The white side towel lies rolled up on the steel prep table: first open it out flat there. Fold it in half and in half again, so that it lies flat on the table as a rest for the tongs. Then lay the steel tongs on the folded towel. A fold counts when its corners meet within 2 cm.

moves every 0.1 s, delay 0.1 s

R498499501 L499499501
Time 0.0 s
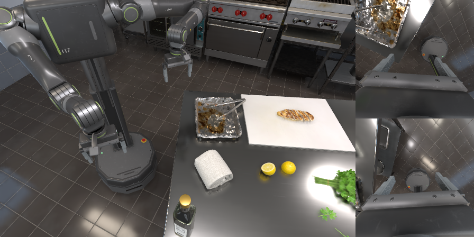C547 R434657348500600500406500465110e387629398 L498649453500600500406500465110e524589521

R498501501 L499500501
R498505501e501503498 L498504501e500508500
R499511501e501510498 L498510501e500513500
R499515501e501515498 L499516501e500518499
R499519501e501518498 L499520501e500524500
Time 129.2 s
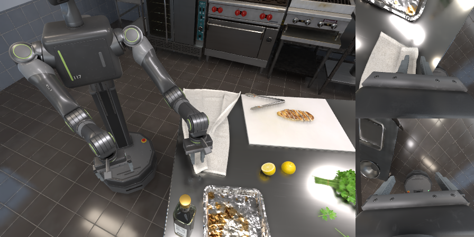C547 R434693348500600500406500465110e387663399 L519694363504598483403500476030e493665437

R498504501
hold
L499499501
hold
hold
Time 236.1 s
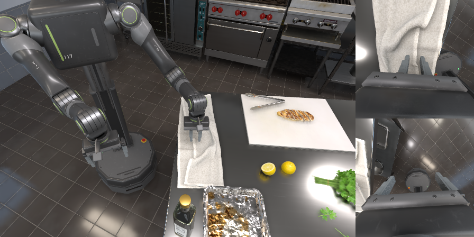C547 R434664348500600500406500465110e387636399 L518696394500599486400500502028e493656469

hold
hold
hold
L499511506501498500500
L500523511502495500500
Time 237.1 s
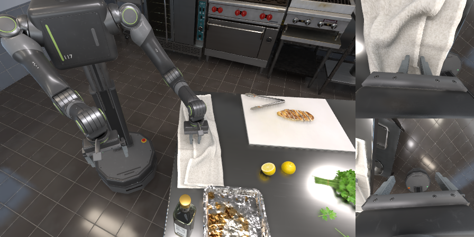C547 R434664348500600500406500465110e387636399 L518708398500599490400500496028e490659472

L499501501
L499501501500499500490
L499500501500499500490
L498500501500500500490
L498500501500500500490
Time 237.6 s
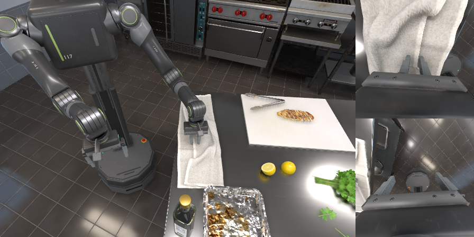C547 R434664348500600500406500465110e387636399 L519708398501599489400500495018e490659472

L498500501500500500491
L498500501500500500493
L498501501500500500495
hold
hold
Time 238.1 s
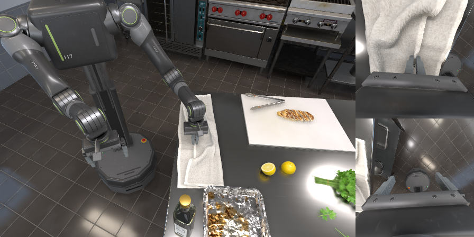C547 R434664349500600500406500465110e387636399 L518708398501599489400501495006e490659472

hold
L497486502501500501500
L496474502
L498480501
L498492501
hold
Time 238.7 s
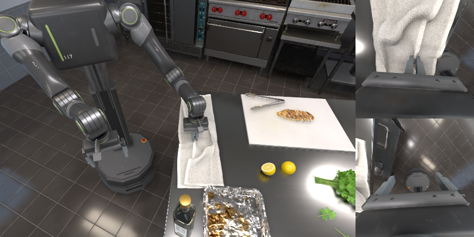C547 R434664348500600500406500465110e387636399 L518702399500600490400500495006e492658472

hold
L499499501
hold
L500499501
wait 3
L498506500
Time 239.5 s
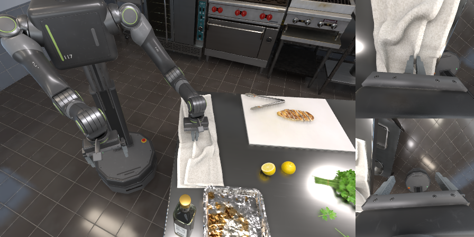C547 R434664348500600500406500465110e387636399 L518701399500600490400500495006e492658472

L498513500499501500520
L498510501
hold
hold
hold
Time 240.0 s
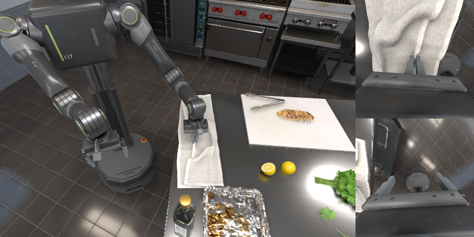C547 R434664348500600500406500465110e387636399 L518705398500599489400500496006e490659472

hold
L498497500500498500518
L497484495500492500500
L496472491500486500500
L496477490500482500500
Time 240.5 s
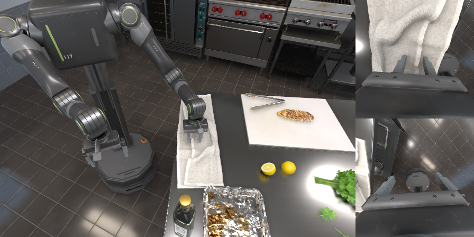C547 R434664348500600500406500465110e387636399 L517703398500599489400499490044e491659472

L497490492500481500500
L497496492500482500500
L497497492501482500500
L497498492501482500500
L498497491500483500500
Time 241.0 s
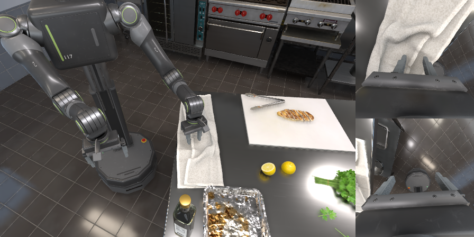C547 R434664348500600500406500465110e387636399 L516697392504600491410499457044e490657465

L497498490500483500500
L497498491500482500500
L497497491500482500500
L497498491500482500500
L497498490500482500500
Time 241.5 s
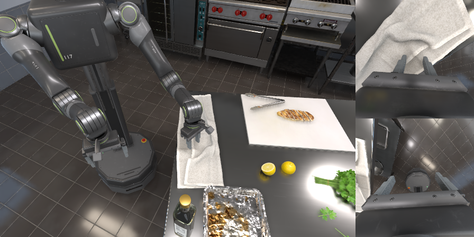C547 R434664348500600500406500465110e387636399 L516696387506600493430499429044e488656459

L497498491500482500500
L497497491500482500500
L497498491500482500500
L497498491500482500500
L497498491500482500500
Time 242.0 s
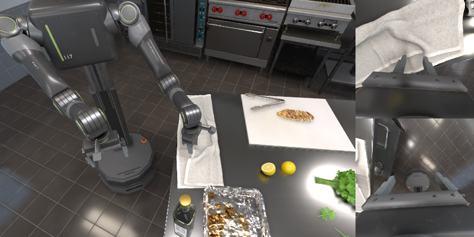C547 R434664348500600500406500465110e388636399 L515696381508600496458500409044e485654452

L497498491500483500500
L497497491500483500500
L497497491500482500500
L497498491500483500500
L497498495500490499500
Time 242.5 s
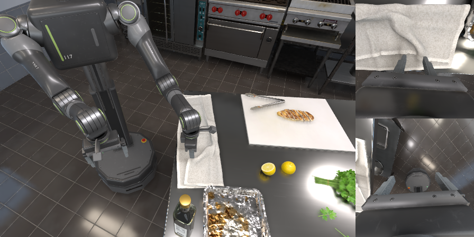C547 R434664348500600500406500465110e388636399 L514695376508600499492500400044e484651445

hold
L498499502500500500500
hold
L499501501
L498511501
